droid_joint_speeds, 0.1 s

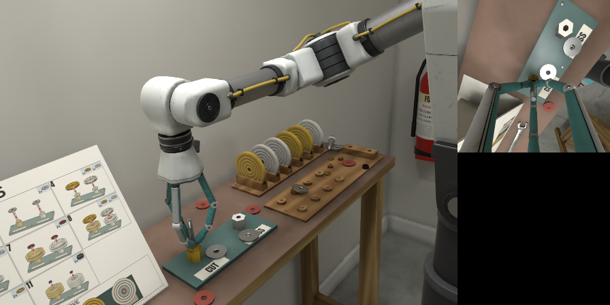R joints 63 -5 -91 91 63 -92 -89, 424 223 48, 0 0 -100, -100 -8 0, 4, tips 0 -9 199, 7 4 199, -8 4 199. Torso joints 481. Base. Camera -158 565 515, 72 -57 -39, -65 -75 -10

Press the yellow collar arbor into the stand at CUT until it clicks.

[0.00, 0.01, 0.00, 0.02, 0.00, 0.00, 0.01, 0.97, 0.000, 0.000, 0.000, 0.000, 0.000, 0.000, 0.000, 0.000, 0.000, 0.001, 0.000, 0.000, 0.00]
